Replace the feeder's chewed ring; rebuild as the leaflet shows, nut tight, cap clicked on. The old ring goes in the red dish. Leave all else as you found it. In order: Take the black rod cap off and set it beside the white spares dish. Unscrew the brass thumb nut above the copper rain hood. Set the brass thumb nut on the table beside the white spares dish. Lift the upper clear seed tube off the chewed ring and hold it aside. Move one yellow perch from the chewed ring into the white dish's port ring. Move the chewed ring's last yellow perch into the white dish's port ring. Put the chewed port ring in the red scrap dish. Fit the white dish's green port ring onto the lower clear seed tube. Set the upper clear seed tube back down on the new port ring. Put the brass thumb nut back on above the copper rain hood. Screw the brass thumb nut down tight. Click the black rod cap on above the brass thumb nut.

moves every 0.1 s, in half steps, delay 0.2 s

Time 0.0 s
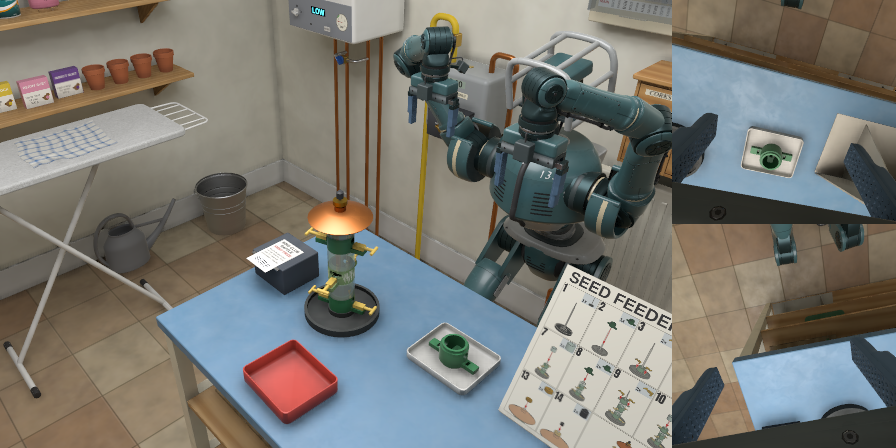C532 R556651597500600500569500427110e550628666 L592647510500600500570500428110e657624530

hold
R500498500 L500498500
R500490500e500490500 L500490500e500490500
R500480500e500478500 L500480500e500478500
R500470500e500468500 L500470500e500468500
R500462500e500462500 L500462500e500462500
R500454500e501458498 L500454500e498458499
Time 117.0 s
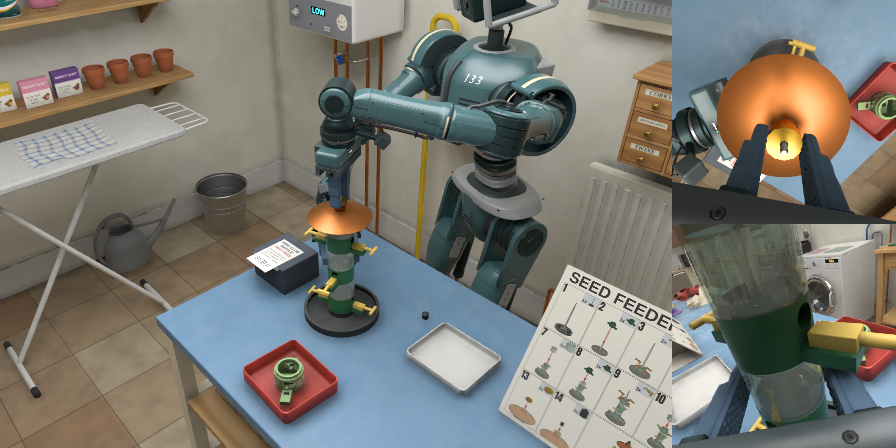C532 R500686505512518402401500488057e511664631 L500650509500600500457500410028e573610500

L500500500500606500500
L500500500500618500500
L500500500500620500500
L500500500500620500500
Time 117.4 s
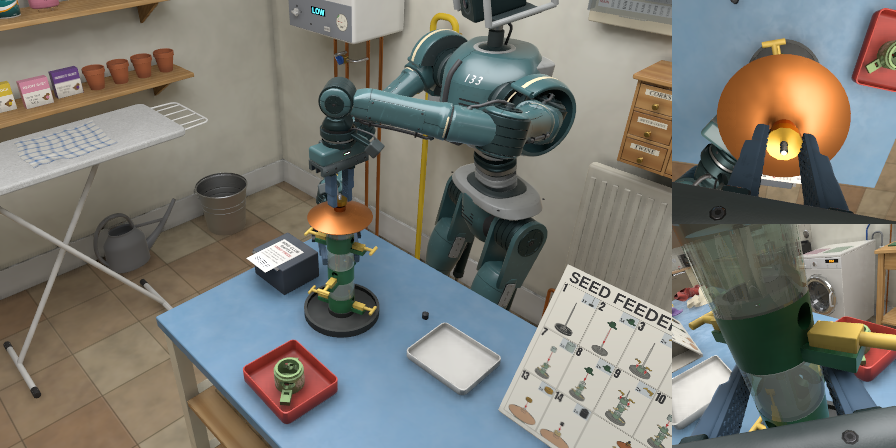C532 R500686505512518402401500488057e511664632 L500650509500600500411500455027e573610500

L499500502500620500500
L499500502500622500500
L499500502501622498500
L499500502501622498500
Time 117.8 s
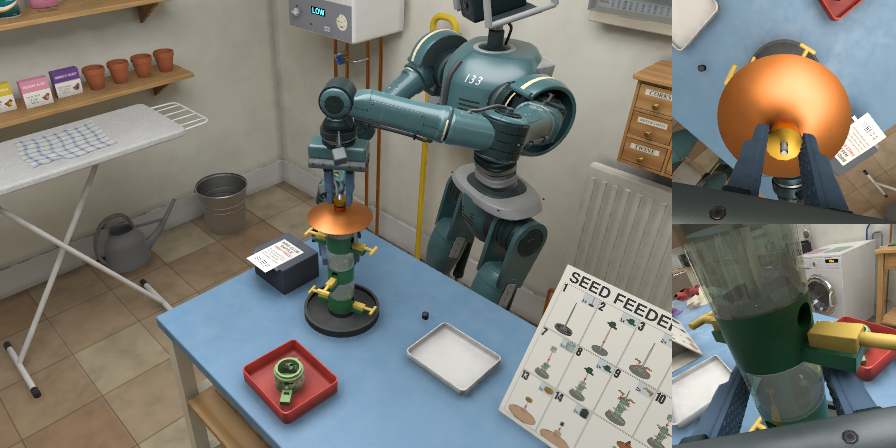C532 R500686505512518402401500488057e511664632 L500650509500600500414500551027e573612499

L500500500500620500500e500500500
L500502500500620500500
L499502502500620500500
L499502502502622501500
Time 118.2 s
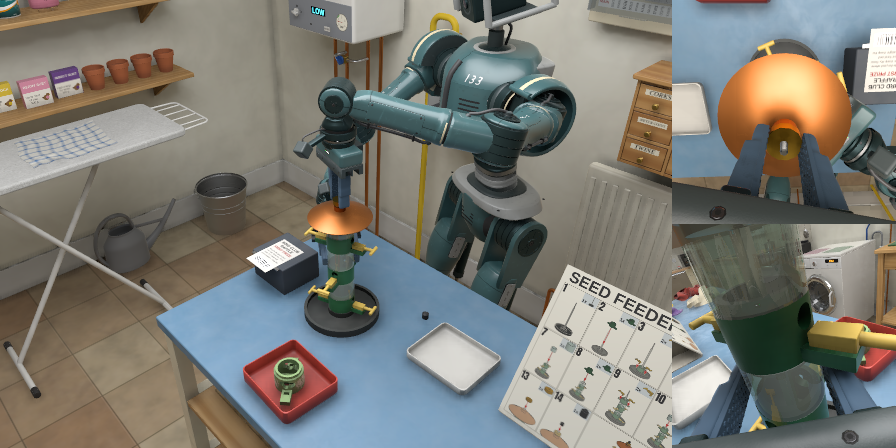C532 R500686505512518402401500488057e511665632 L500650509500600500485500599027e572613499

L499502502502622499500
L499502502502622499500
L499502502502620499500
L499502502502620499500e500500500
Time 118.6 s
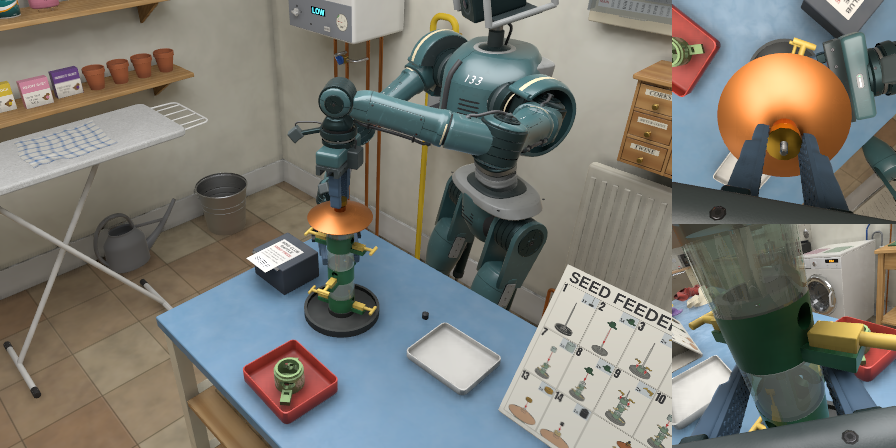C532 R500686505512518402401500488057e511665632 L500650509500600500559500581027e572614499

L499502502502620499500
L499502502501620498500
L499502502501622498500
L499502502501622498500
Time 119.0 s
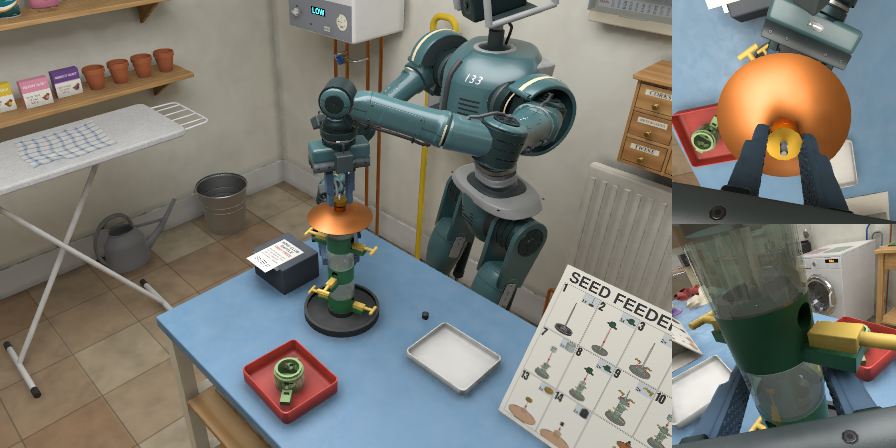C532 R500686505512518402401500488057e511664631 L500650509500600500600500505027e572615499

L499502502501620498500
L499502502501620498500
L499502502501616498500
L499502502501598498500
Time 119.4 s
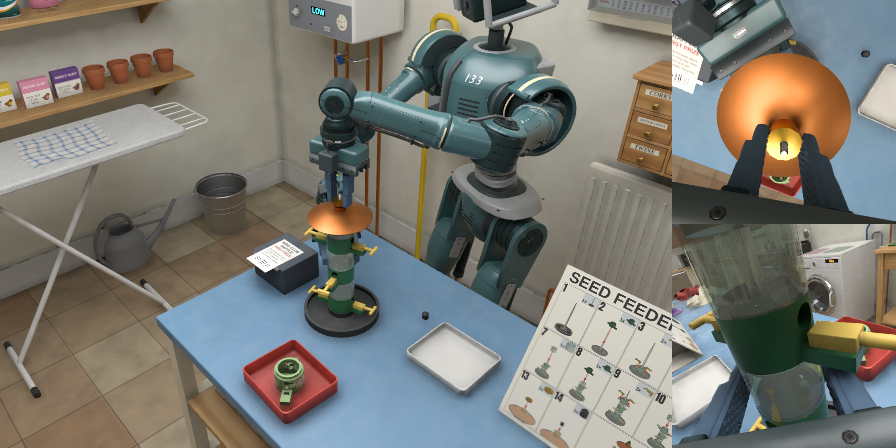C532 R500686505512518402401500488057e511664631 L500650509500600500559500419027e572616499

L499502502501566498511
L499502502500514500500
L500500500500462500500e502492501
L501498498500418500500
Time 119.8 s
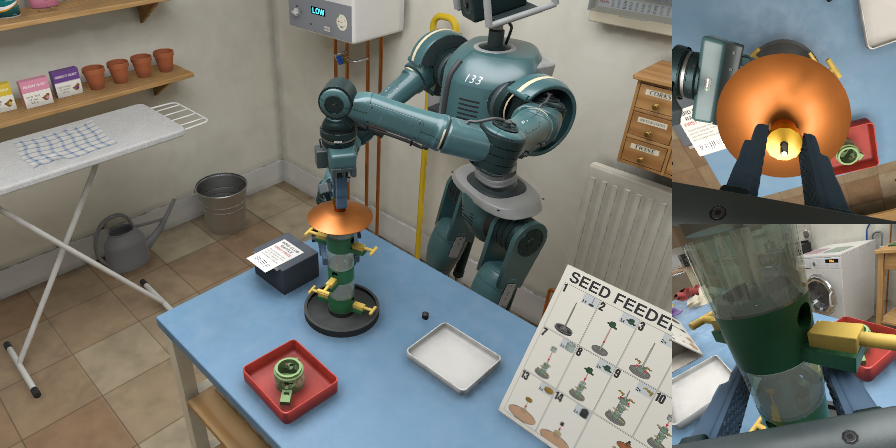C532 R500686505512518402401500488057e511664631 L500650509500600500516500401038e571617499

L500498500500392500500
L500500500500382500500
L500500500500380500500
L501500498500380500500
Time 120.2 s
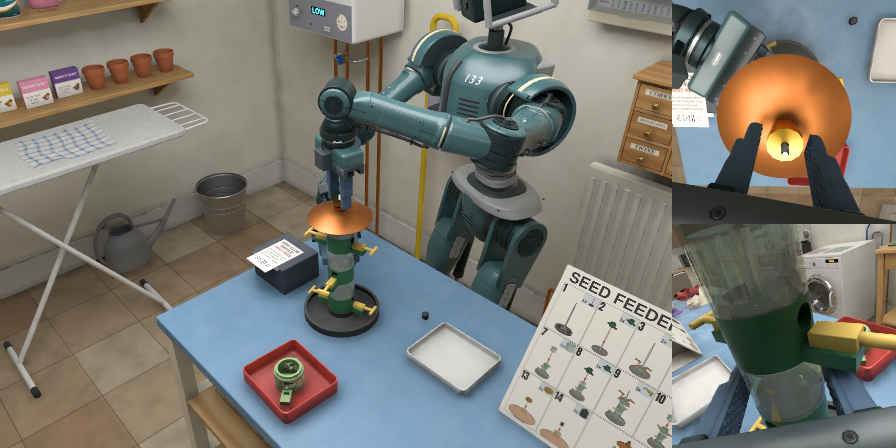C532 R500686505512518402401500488057e511664631 L500650509500600500569500428038e572616499

L500500500500378500500
L500500500500378500500
L500500500498380499500e504490501
L500500500498380499500
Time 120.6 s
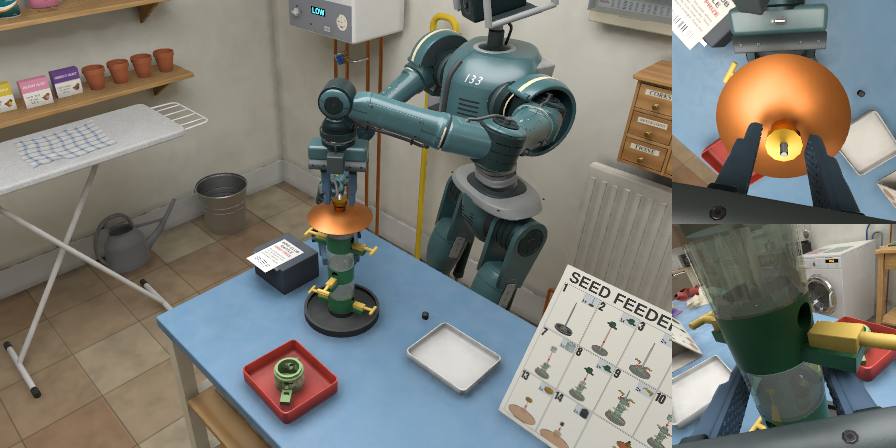C532 R500686505512518402401500488057e511664631 L500650509500600500600500508038e572616499

L500500500500380500500
L500500500500380500500
L500500500500380500500
L500500500498378499500
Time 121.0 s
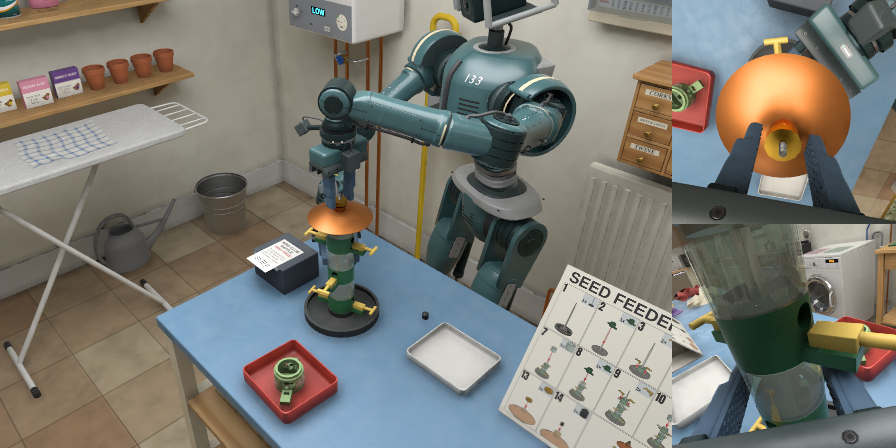C532 R500686505512518402401500488057e511664632 L500650509500600500557500582038e572614499

L500500500498378499500
L500500500500380500500e504488501
L500500500499380502500
L500500500498380499500
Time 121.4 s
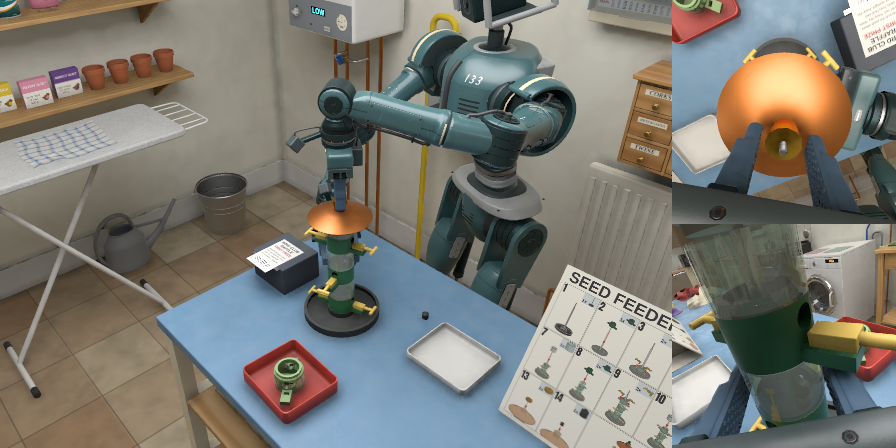C532 R500686505512518402401500488057e511664632 L500650509500600500471500596038e572613499

L500500500500380500500
L498500499500378500500
L500500500500378500500
L500500500500380500500
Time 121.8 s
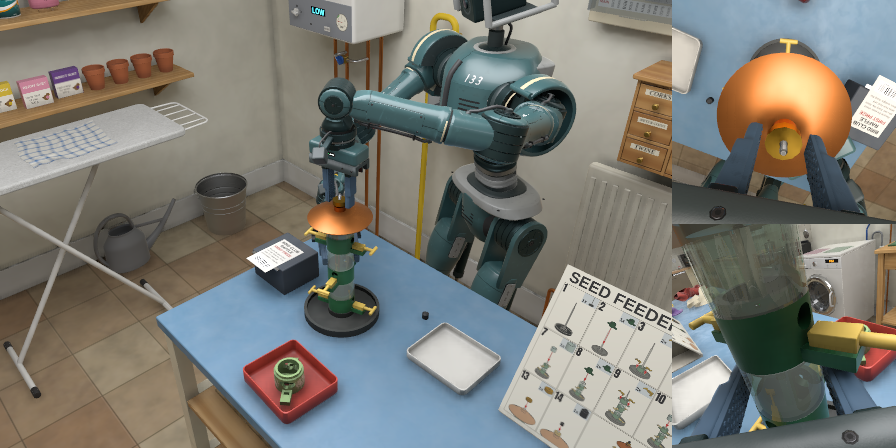C532 R500686505512518402401500488057e511664632 L500650509500600500408500539038e573612499

L500500500500380500500
L500500500498380499500
L500500500498384499500e501488502
L500500500500404500500
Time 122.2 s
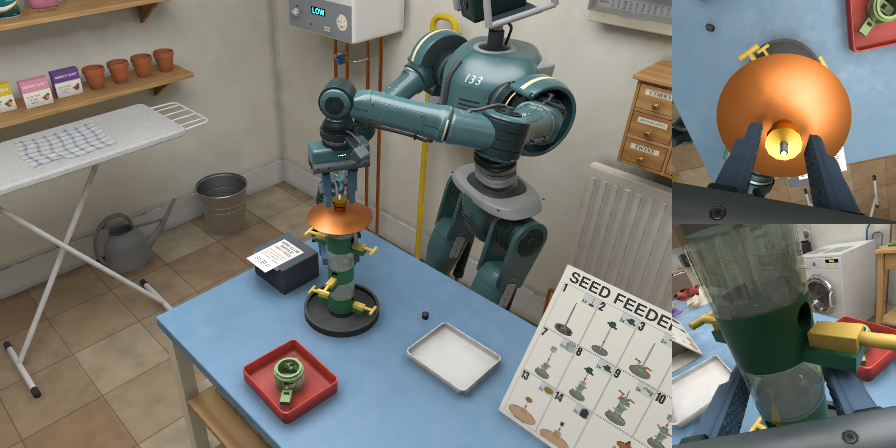C532 R500686505512518402401500488057e511664632 L500650509500600500412500452038e573611500

L500500500500430500483
L500500500500462500500
L500500500
hold
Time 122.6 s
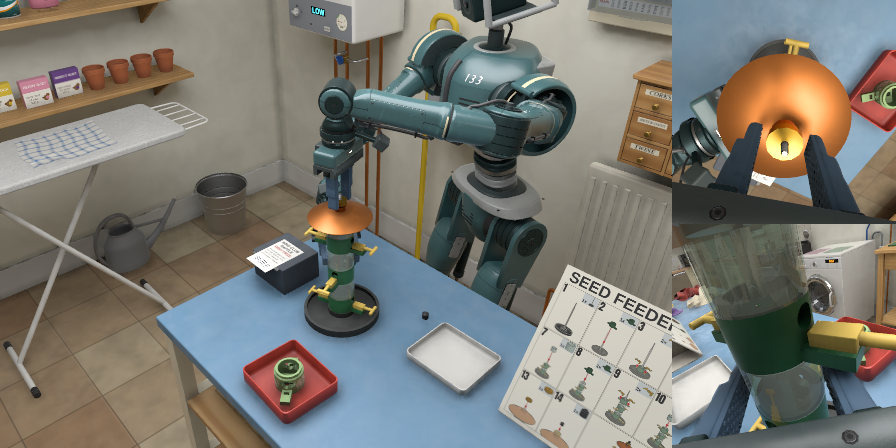C532 R500686505512518402401500488057e511664631 L500650509500600500457500410031e573609500

hold
hold
L500500500500524500490
L500500500500552500500
L500500500502584499500
